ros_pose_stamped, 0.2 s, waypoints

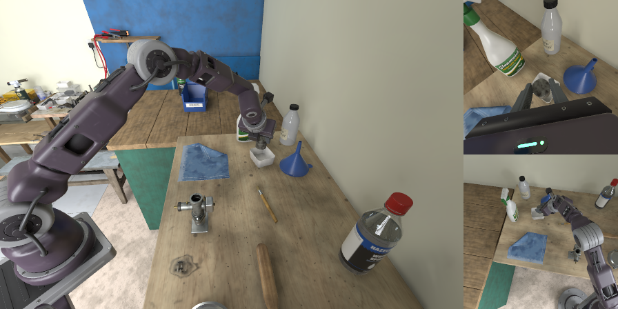R 735 -91 126, 62 17 -77, 26 -96 -1, 41. Camera 177 -405 539, 61 50 -61, 64 -77 0
pose: {position: {x: 0.7350, y: -0.0915, z: 0.1255}, orientation: {x: -0.932, y: -0.124, z: -0.337, w: 0.048}}
gripper: {position: 0.0408}

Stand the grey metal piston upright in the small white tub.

pose: {position: {x: 0.7483, y: -0.0895, z: 0.1188}, orientation: {x: -0.934, y: -0.104, z: -0.340, w: 0.038}}
gripper: {position: 0.0311}
